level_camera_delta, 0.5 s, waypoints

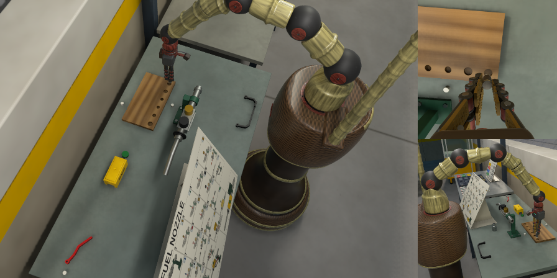R -51 1467 1091, 1 100 -3, 20 2 98, 16. Base. Camera 1556, 8 89 45, 100 -9 0

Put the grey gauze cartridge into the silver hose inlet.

R559469489454562475492 B500500500
